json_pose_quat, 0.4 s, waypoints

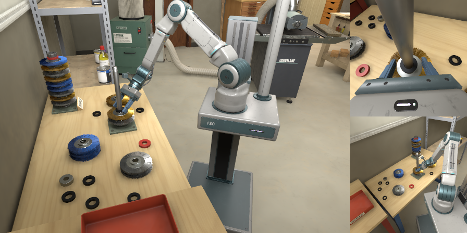R 123 -543 110, 68 -36 -64, -47 -88 0, 70. Base. Camera 1102 27 730, -82 -23 -52, -28 96 1
{"arm": {"position": [0.123, -0.543, 0.110], "rotation": [0.100, 0.879, -0.220, 0.411], "gripper": 0.070}, "base": [0.000, 0.000, 0.000]}

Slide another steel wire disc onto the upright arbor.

{"arm": {"position": [0.109, -0.533, 0.114], "rotation": [0.104, 0.877, -0.228, 0.410]}}
